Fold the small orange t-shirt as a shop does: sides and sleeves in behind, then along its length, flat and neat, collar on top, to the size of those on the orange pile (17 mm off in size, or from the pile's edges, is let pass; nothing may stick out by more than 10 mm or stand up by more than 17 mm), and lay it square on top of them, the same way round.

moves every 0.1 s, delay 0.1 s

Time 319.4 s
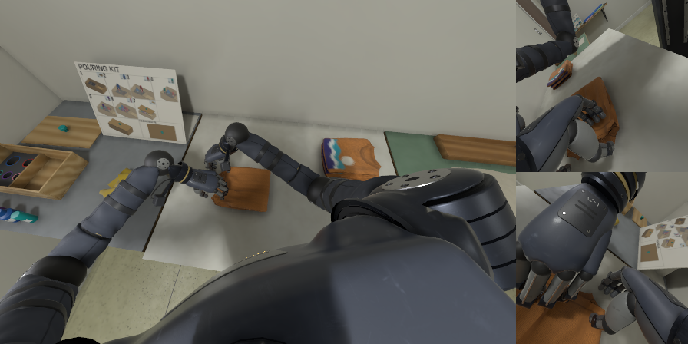C560 R463649337509600498402509515045t515517624i521577625m504577625r487577621l472579609e550620300 L460648308504600499400504505044t515483624i521423626m504423625r487423622l472421609e397604244 E475560

R501498499500499499500 L502499501
R501499499 L502500500500501499500
L501500500
L500500500500500500500
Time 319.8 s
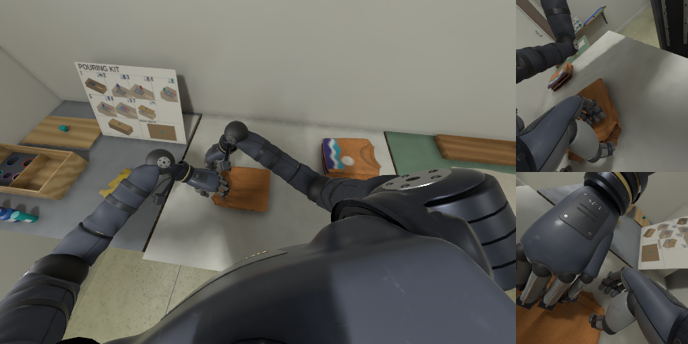C560 R464648336511599499402511514046t515516624i521577625m504577625r487577621l472579609e550620301 L461648308506600500400506507045t515483624i521423625m504423625r487422622l472420609e398604245 E475560

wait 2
R502501499500500499500t500501500i500499500m500499500r500499500l500499500 L502500501t500497500i500502500r500501500l500501500
R504501497500499498500i499500500m501500500r500498500 L504501502500500499500t500492499i500504500m500501500r500503500l500503500
R504501497500499497500t500505500i500498500m500499500 L505501502500500498500t500498500i500501500m500500501
R504501497499499497500t500503500i500497500m500497500r500498500l500498500 L505501502t500495499i500503499m500502500r500504500l501503500
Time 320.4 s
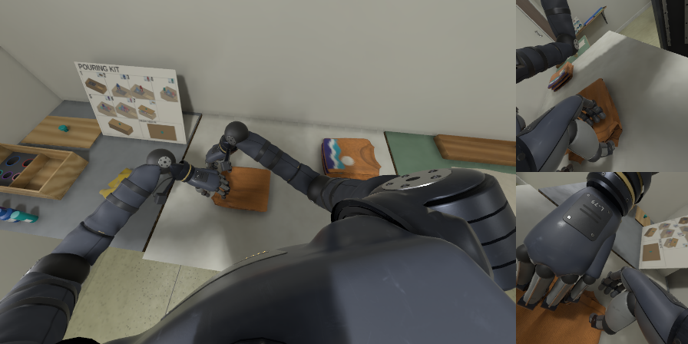C560 R465649336512599499402512513045t515517624i521577625m504577625r487577621l472579609e550620301 L462648309506600500400506507042t515481624i521425625m504423625r487423622l472422609e398604245 E475560

R504501497499499497500t500504500i500498500m500499500 L505501502500500499500t500501500i500501500m500500501r500502500
R504502497500499497500t499500500i500499500m500498500 L504501502500500498500t500496500i500503500m500501500
R503502498500500498500 L502501501t500501501i500501501m500503500l500501500
Rt500499500 L501501500t500498500i500501500m500502499
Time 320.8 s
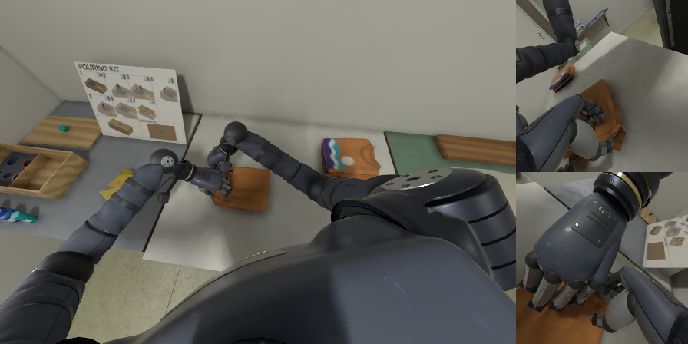C560 R467649335517599498402517512039t515521624i521574625m504575625r487575621l472577609e550620302 L464649310509600500401509507037t515478624i521427625m504424626r487426622l473424609e399605246 E475560

R500502500 L501503500t500502500m500502500
R500504500 L500505500m500501500
R500505500 L500505500i500499500
R500506500 L500505500
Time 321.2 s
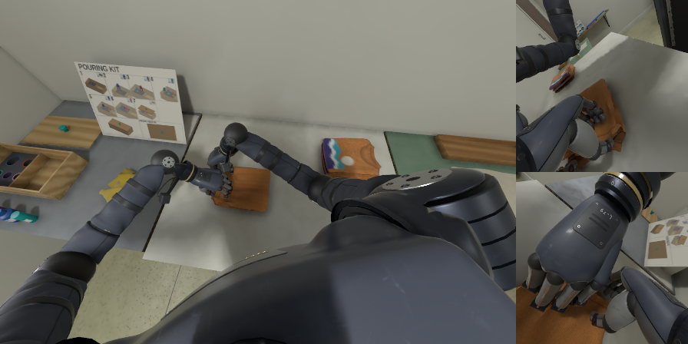C560 R467650334517598498402518512039t515520624i521574625m504574625r487575621l472577609e550620301 L464650310509600500401509507035t515478624i521428625m504427625r487426622l473425609e400605246 E475560

R499506500 L500506499
R499505500 L500506499
R500504500 L500506500
R501504500 L500505500
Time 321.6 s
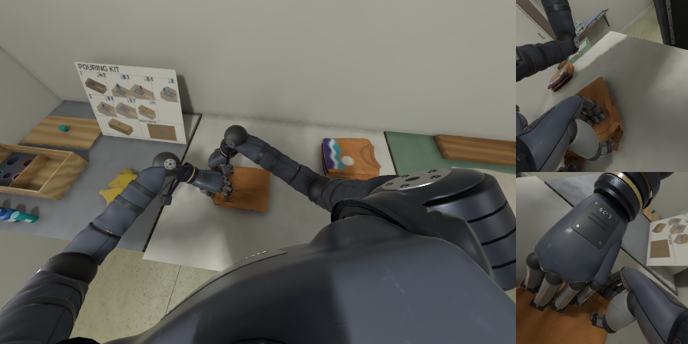C560 R467653335517598498402518512039t515520624i521574625m504574625r487575621l472577609e550620301 L464653310509600500401509507036t515479624i521427625m504427625r487426622l473425609e400606245 E475560

R501504500 L500503500
L500502500
hold
hold
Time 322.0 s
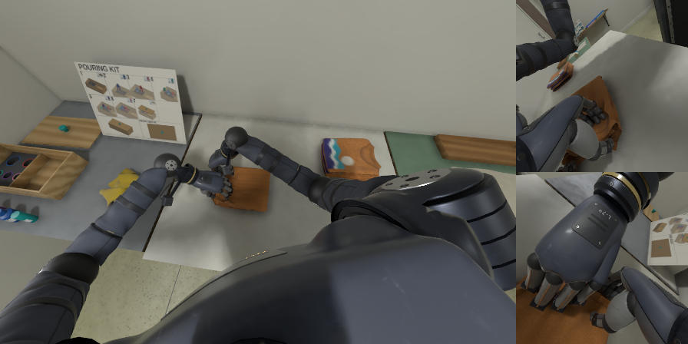C560 R467654335517598498402517512039t515520624i521574625m504574625r487575621l472577609e551620300 L464654310509600500401509507036t515479624i521427625m504427625r487426622l473425609e401606245 E475560

Ri500499500
hold
Rt500501500i500500501r500497500l500497500 Lr500503500l500502500
R501502500500500499500t500505499i500498500m500499500r500494500l500494500 L501501500500500501500t500496500i500502500m500501500r500506500l500506500
R502502500500500498500t500510498i500496499m500497499 L502502500500500502500t500491498i500504499m500502499
R502502500499500497500t501512498i500494499m500496499r500496500 L502502500500500501500t501488498i500506499m500503499
R502501500499500497500t501510498r500498500l501498500 L502501500i500506499m500503499r500502500l500502500
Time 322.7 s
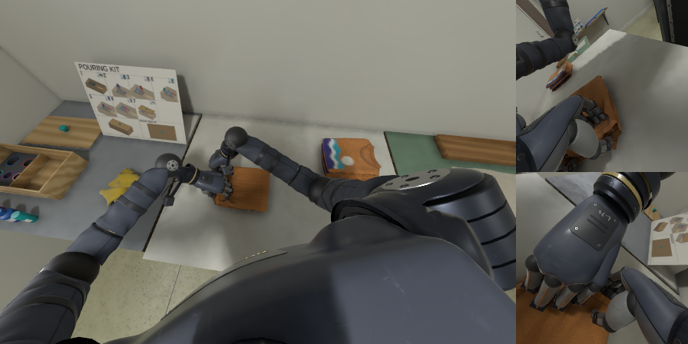C560 R467654335519598498403519512031t515526623i521571625m504572625r487569621l472571609e551620301 L465654310508600500401508507029t515473623i521429625m504429624r487432622l472430609e401606246 E475560

R502501500500500497500i500496500m500497500r500498500l501498500 L501501500500500499500m500503500r500502500
R502501500500500498500t500505499i500497500m500497500r500497500l500497500 L501501500t500497499i500504499m500503500r500503500l500502500
R502501499500500497500i500497500m500497500l500497500 L502501500500500499500t500497500i500504500r500503500l500503500
R502500500499500497500t500504500m500497500r500497500l500497500 Lm500502500
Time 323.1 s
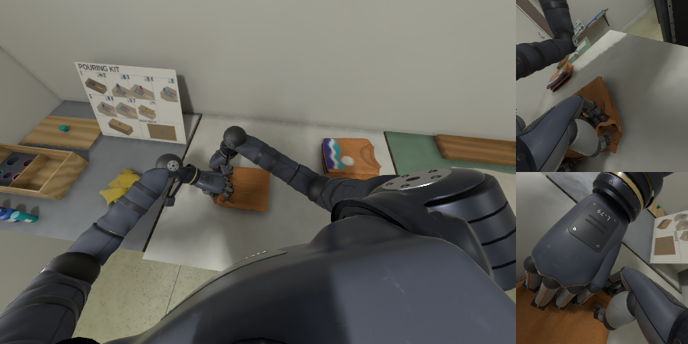C560 R468654335522597497403522512019t516533622i521566624m504569624r487567621l472569609e550620301 L466654310509600500401509507018t516466622i521434624m504432624r487435622l472432609e401607246 E475560

R501500500499500496500i500498500r500497500l500497500 L501501500499500499500t500497500m500502500
R501501500500500496500t500504500i500497500m500497500 L502501500499500498500t500496499i500503499m500502500r500502500l500502500
R502501500500500496500m500497500r500497500l500497500 L502501500500500498500i500503499m500503500r500503500l500503500
R502501500499500496500t500504499i500497500m500497500 L502501500
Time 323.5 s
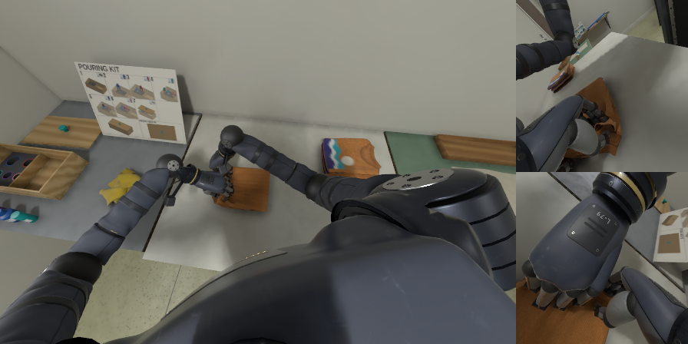C560 R469654334528596497405528512014t516536622i521563624m504566625r487564621l472565609e548619302 L467654310512599499401512507012t516464622i521437624m504435624r487437622l472435609e402607245 E475560

R502501500499500497500t500504499i500497500m500497500r500497500l500497500 L501501500500500499500t500498500i500502500
Rt500504499m500497500 Lt500498500i500502500r500501500l500501500
Rt500504499i500497499r500498500l500498500 Lm500501501r500501500
Rt500505499m500497499r500498500l500498500 Lt500498500i500502500l500501500
Ri500497499r500498500 Lt500497499i500503500m500502500r500502500l500502500
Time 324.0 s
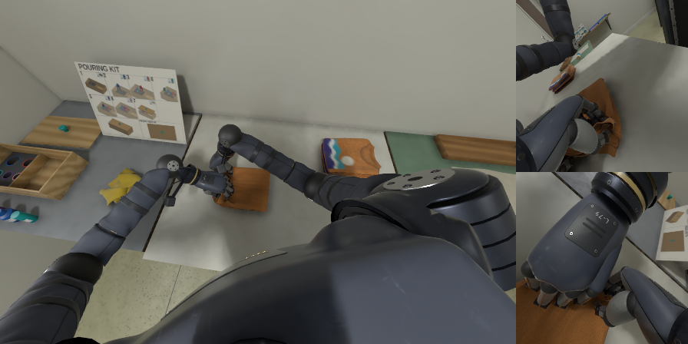C560 R470654334531595496406531511009t516537622i521560624m504563625r487560622l472562609e547619303 L467654310513599499401513507009t516462622i521439624m504437624r487439622l472437609e402607245 E475560

hold
Rm500498500l500499500 Lt500496499i500503499m500502499r500502500l500502500
Rr500499500 Lm500502500
Rt500503499
Rt500501500i500499500r500498500l500499500
Rt500500501m500499500 Li500503500r500501500
Lm500502500l500501500
Rt500499500
Rt500499500r500499500l500499500 Lt501496499i499504499r500501500
hold
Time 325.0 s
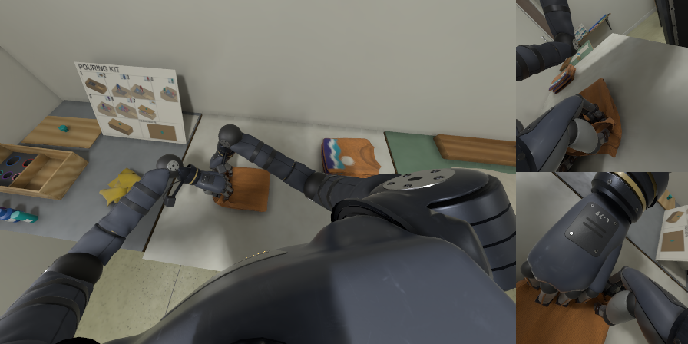C560 R470654334531595496406531511009t516536623i521560624m504561625r487557622l472558609e547619303 L467654310513599499401513507005t515461622i521441624m504440625r487443622l472441609e402607245 E475560

Rt500499500i500500501r500499500 Lt500498500i500503500r500501500l500501500
Lr500501500
Lt500499500i500502500
Ri500501500 Lt500500501r500502500l501501500
Rt500501500i500500499 Lt500501500i500501499
R500501500500500497500t500505499i500498499m500498500 L499501500500500503500t500502501i500499500m500500501r500499500l500499500
R501501500500500494500t500508498i500496499 L499499500500500506500t500506501i500497501m500498501r500494500l500494500
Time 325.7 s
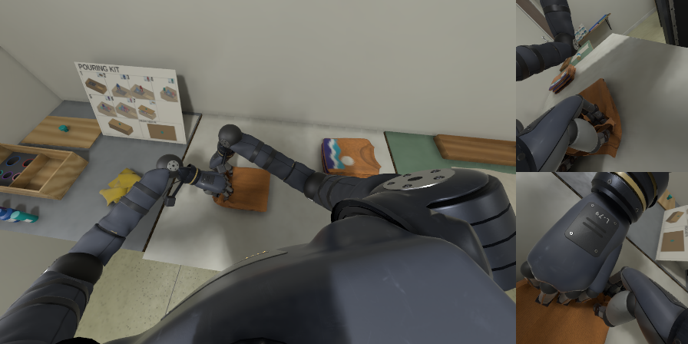C560 R470654334531595496406532512010t516535623i521560625m504561625r487556622l472558609e547619303 L467654310512599499401512507007t515462623i521441625m504440625r487444622l473442609e402607245 E475560

R501501500499500492500t500509498m500497499e493493509 L499499500500500506500t500508501i500495500m500496500r500491499l500491500
R500501500499500492500i500496499 L498499500501500505500t500508501m500496500
R500502500499500492500r500499500l501499500e492491511 L498499500501500504500t500507501i500493500m500494500r500493500l500493500
R501502500498500492500t501507498i500496499 L498499500500500503500t500504500m500495500
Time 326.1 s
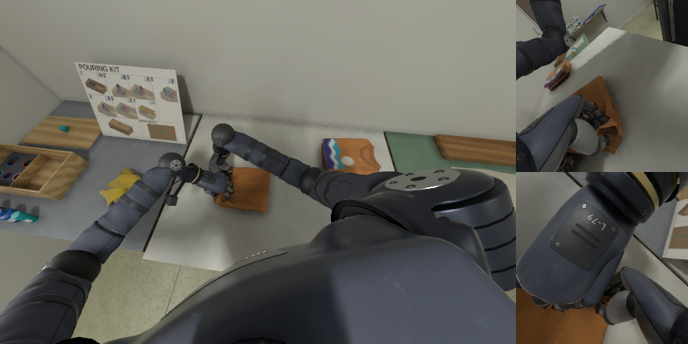C560 R470654334542591495410542511005t515538623i521558625m504559625r487556622l472558609e544616306 L466654310504600500400504507019t515470624i521436625m504436625r487436621l473434609e402606247 E475560

R502502500498500492500m500497499r500498500e493491511 L498500500t500504500i500492500m500493500r500495500l500495500
R502501500499500493500l500499500 L498500501500500501500i500494500r500497500
R502501500500500496500t501508497i500496499 L498500501500500501500t500505500i500492500m500493500r500496500l500496500
R502500500 L498499500500500501500t500505500i500494500m500494500r500496500l500496500
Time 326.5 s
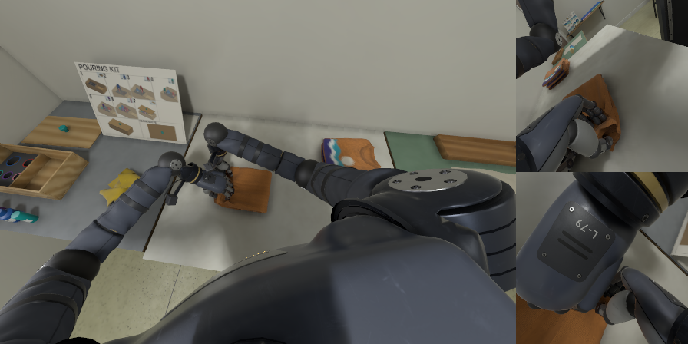C560 R471654334552585494415552510005t516538623i521558625m504559624r487555622l473557609e540613311 L465653310502600500400502507031t515475624i521428625m504429625r487431621l472429609e401606247 E475560

R501500500 L497499500500500501500t500506500i500493500m500493500r500495500l500495500
L497500500500500501500t500505500i500494500m500494500r500495500l500495500
Ri499496499 L497500501t500505500i500497500m500494499r500495500l500495500
L497500501i500501500
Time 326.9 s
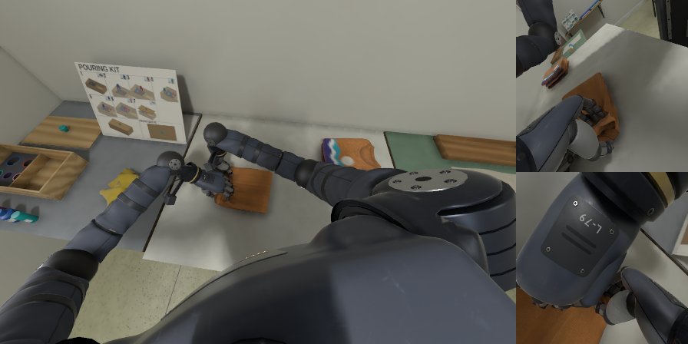C560 R471654334552585494415552510004t516539623i521558625m504559624r487554622l473557609e540613311 L464653310500600500400500507045t515481624i521421625m504421625r487425622l472423610e401605247 E475560

L499499500m500498500
L500497500m500503501
L500495500m500504501
L499494499500500499500
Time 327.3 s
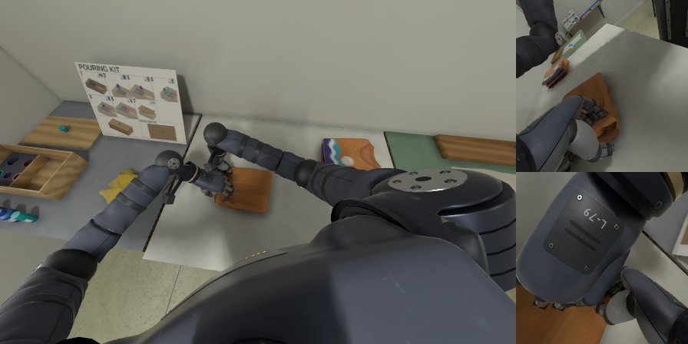C560 R471654334552585494415552510004t515539623i521558625m504558624r487554622l473557609e540613311 L463652310500600500400500507047t515483624i521422625m504420625r487422621l472420610e400605247 E475560

L499493499m500502500
L500494499500500498500
L500495499500500498500
L499497498500500498500
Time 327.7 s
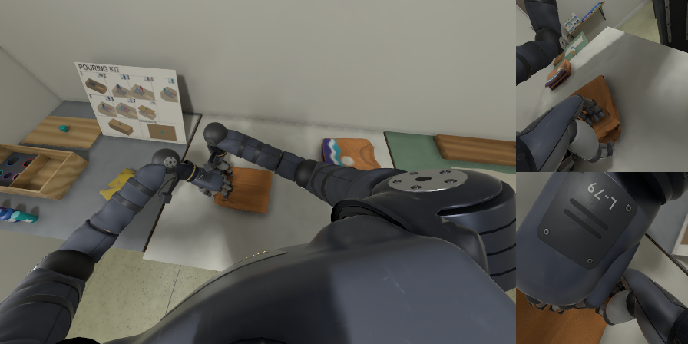C560 R471654334552585494415552510004t515539623i521558625m504558624r487554622l473557609e540613311 L463650309503600500400503507046t515484624i521422625m504422625r487422621l472420610e399604247 E475560

L498498497500500497500
L498500497499500496500
L498500497499500496500
L498500497500500496500
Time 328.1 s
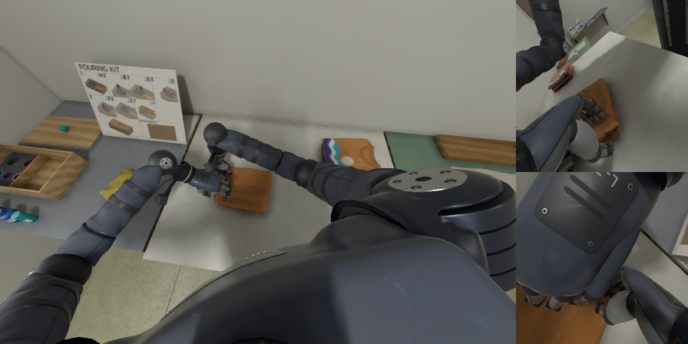C560 R471654334552585494415552510004t515539623i521558625m504558624r487554622l473557609e540613311 L463649308508600499401508507046t515484624i521422625m504422625r487422621l472420610e399605245 E475560

L499500497500500497500
L499501498
L500502499
L500504499
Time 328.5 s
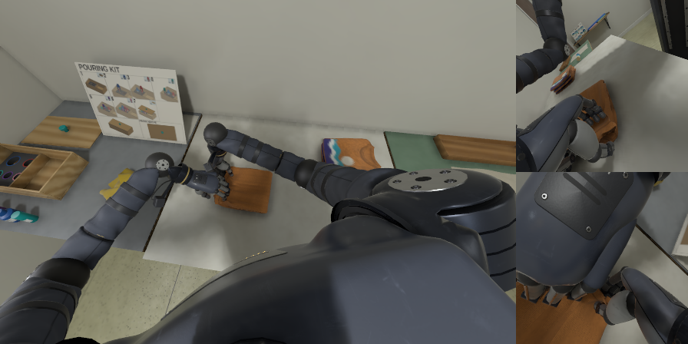C560 R471654334552585494415552510004t515539623i521558625m504558624r487554622l473557609e540613311 L462649307511599499401511507046t515484624i521422625m504422625r487422621l472420610e398605243 E475560

L500507500
L500508500
L500509500
L500509500
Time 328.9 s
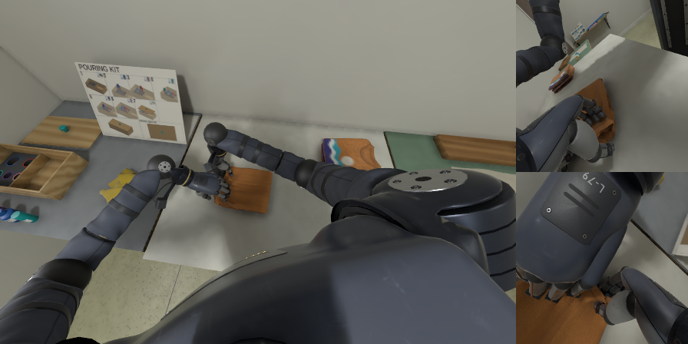C560 R471654334552585494415552510004t515539623i521558625m504558624r487554622l473557609e540613311 L462653307511599499401511507046t515484624i521422625m504422625r487422621l472420610e399606242 E475560

L500507500
L500505500
hold
hold
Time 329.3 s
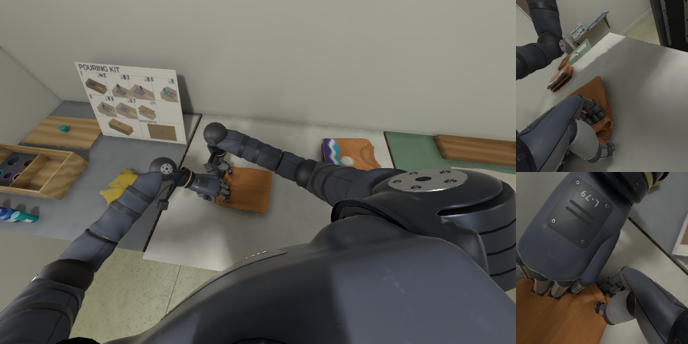C560 R471654334552585494415552510004t515539623i521558625m504558624r487554622l473557609e540613311 L462655307511599499401511507046t515484624i521422625m504423625r487422621l472420610e399607242 E475560

L500501500500500500500
Lr500503500l500503500
L501502500500501499500t501495499i500502500m500501500r500505500l500505500
L502502500500502498500t500496500i500503500m500504500r500503500l500502500
L502501501500503499500i500501500m500501500r500503500l500503500
L502501501499504499500t500496500i500502500m500501500r500503500l500503500
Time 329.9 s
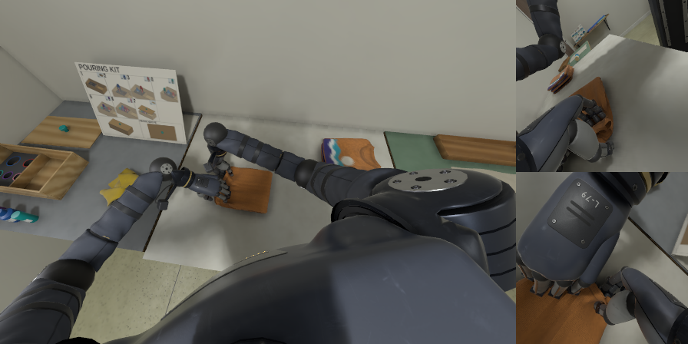C560 R471654334552585494415552510004t515539623i521558625m504558624r487554622l473557609e540613311 L463655307513599499401513509040t515480624i521424625m504425625r487426622l472424610e400607243 E475560

L502502501499504499500t500495499i500503500m500501500r500503500l500504500
L502502501500504499500r500503500
L503501500500504499500t500496499m500501500l500502500
L503501500500503498500i500502500m500501500r500502500l500502500
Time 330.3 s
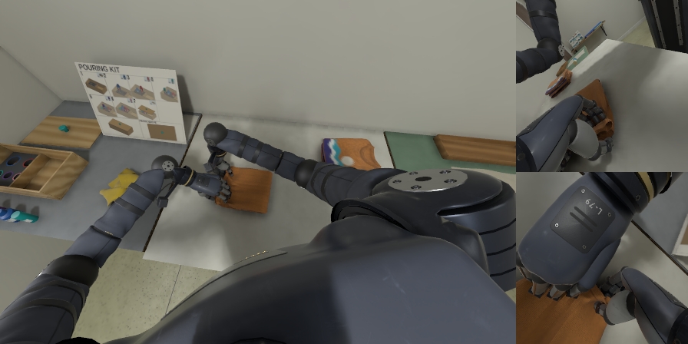C560 R471654334552585494415552510004t515539623i521558625m504558624r487554622l473557609e540613311 L463655307515599498402515514034t515476624i521427625m504427625r487429621l472427610e401607244 E475560

L502501500499502498500t500498500i500502500
L502501500499502498500r500501500
L502501500500501498500t500498500i500501500m500501500r500501500l500501500
L502501500500500498500i500501500r500501500l500502500
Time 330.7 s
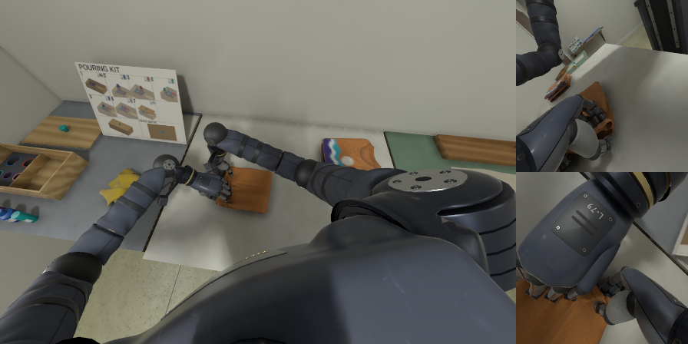C560 R471654334552585494415552510004t515539623i521558625m504558624r487554622l473557609e540613311 L464655307518598497403518517030t515474623i521429625m504428624r487431621l472429610e402607245 E475560

L502501499499500498500t500498500i500501500r500501500
L502501499499500497500i500501500m500501501r500501500
Li500501500r500501500
Lt500499500r500501500l500501500
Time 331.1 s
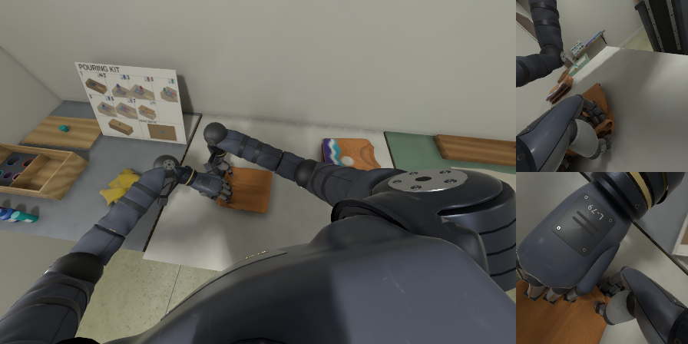C560 R471654334552585494415552510004t515539623i521558625m504558624r487554622l473557609e540613311 L465655307521598496404522517027t515472623i521430625m504430624r487433621l472431610e403608245 E475560

Lt500498500i500501500m500501500r500502500l500502500
Li500501500
Lm500501500
Lt500498500i500502500m500501500r500501500
Ll501501500
L501501500499500498500m500501500r500501500
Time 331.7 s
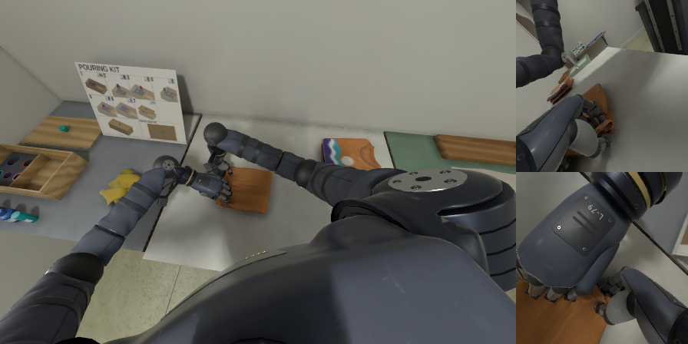C560 R471654334552585494415552510004t515539623i521558625m504558624r487554622l473557609e540613311 L465655307522597496404522517023t515470623i521432625m504431625r487435621l472433610e403608245 E475560

L501501500499499496500i500502500m500502500r500501500l500502500
L501501500499500495500t500499500r500502500
L502502500499500494500
L502502500499500492500t500498500i500501500m500501500
